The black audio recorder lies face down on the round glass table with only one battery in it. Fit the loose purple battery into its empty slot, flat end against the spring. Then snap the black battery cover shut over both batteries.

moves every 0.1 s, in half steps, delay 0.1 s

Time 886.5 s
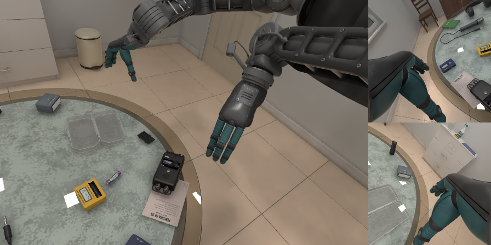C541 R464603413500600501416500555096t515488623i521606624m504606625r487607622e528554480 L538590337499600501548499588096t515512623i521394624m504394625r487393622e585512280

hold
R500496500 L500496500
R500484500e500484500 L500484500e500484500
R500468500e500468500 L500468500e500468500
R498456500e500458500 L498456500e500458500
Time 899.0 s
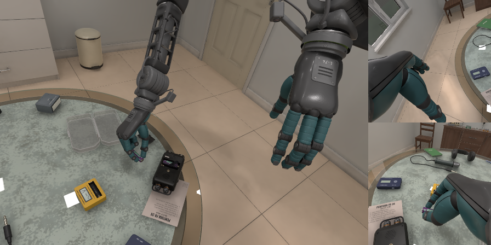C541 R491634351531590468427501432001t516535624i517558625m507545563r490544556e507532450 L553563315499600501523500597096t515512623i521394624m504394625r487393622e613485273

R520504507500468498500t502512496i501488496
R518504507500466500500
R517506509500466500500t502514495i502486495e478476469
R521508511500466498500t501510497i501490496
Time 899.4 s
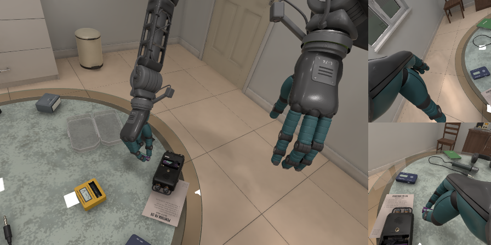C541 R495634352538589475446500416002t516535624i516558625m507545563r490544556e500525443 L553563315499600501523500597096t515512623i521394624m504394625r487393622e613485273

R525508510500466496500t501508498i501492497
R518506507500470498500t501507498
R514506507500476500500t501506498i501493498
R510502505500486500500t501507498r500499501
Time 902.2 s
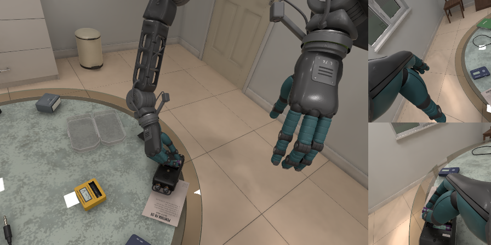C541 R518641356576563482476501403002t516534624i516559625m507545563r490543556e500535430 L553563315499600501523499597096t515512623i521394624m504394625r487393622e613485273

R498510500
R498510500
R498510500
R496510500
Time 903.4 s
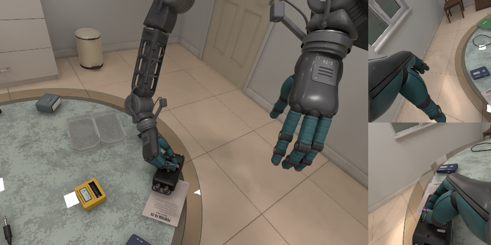C541 R517646355576563482476501403003t516534624i516559625m507545563r490543556e502540427 L553563315499600501523499597096t515512623i521394624m504394625r487393622e613485273

hold
hold
R498498500t500503499i501496499
Rt499500500i500499500
Rt500498500i500502500
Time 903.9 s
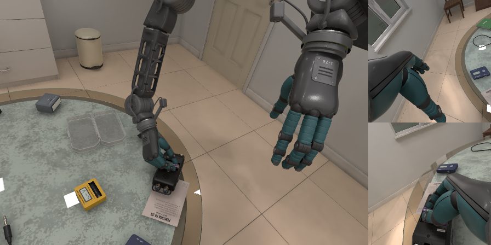C541 R517646355576563482476501403003t516534624i516559625m507545563r490543556e502540426 L553563315499600501523499597096t515512623i521394624m504394625r487393622e613485273

R500498502t500496500i499504500
Rt500495500i499506500m500500502r500499502
R500498500t499495500i499506500m500499505r500499505
R500486498t499485500i500516500m500499504r500499505
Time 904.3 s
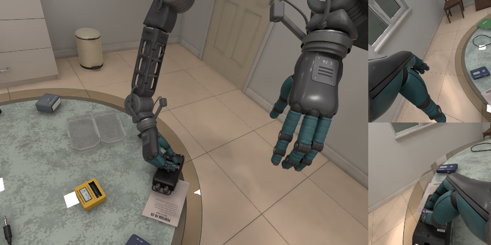C541 R517646356576563482476501403009t516530624i515563625m507545563r490542557e501540427 L553563315499600501523499597096t515512623i521394624m504394625r487393622e613485273

R500474500t499475500i499526500m500499506r500499506
R500472502504506502500t500473500i500526500m500500505r500499505
R500476504510516507500m499500506
R500482504517526509500
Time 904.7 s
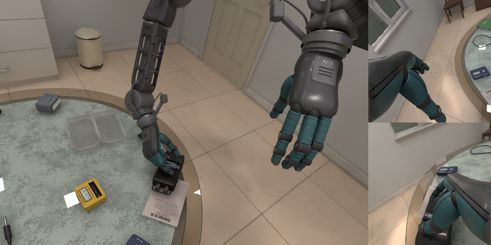C541 R516642356575564481474502403044t515507625i514588626m507543571r490541564e500536430 L553563315499600501523499597096t515512623i521394624m504394625r487393622e613485273

R500488504521532511500i500502500
R500490504525538514500
R502490506525540516500
R503490508521534513500
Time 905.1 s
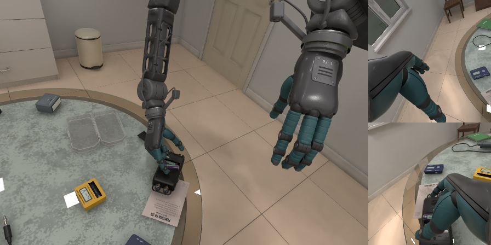C541 R516639356564573475452513413056t515498624i515595626m506543574r490540566e500528440 L553563315499600501523499597096t515512623i521394624m504394625r487393622e613485272

R504494506519526509500
R500496504516522507500
R498494502515524509500
R500492504521532513500
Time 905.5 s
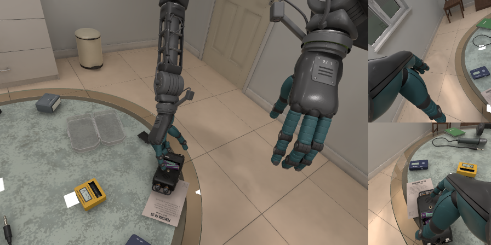C541 R516638357552581474433520428056t515498624i515595626m506543574r490540566e506530450 L553563315499600501523499597096t515512623i521394624m504394625r487393622e613485272

R498490504525538516500
R496490502527542512500
R496494502528544508500
R498498504530544500500
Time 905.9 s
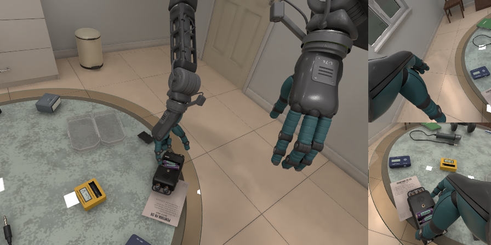C541 R515636358538590478415524453056t515498624i515595626m506543574r490540566e511534454 L553563315499600501523499597096t515512623i521394624m504394625r487393622e613485272

R498502506530544494500
R494502506529542492500
R496502506527540492500
R496502504523536491500
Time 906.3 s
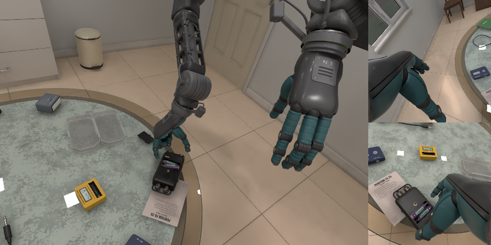C541 R514636360534593486406533489056t515498624i515595626m506543574r490540566e512541450 L553563315499600501523500597096t515512623i521394624m504394625r487393622e613485273

R496502502518530493500
R498502504516522495500
R500500502512516497500
R498500500506508498500
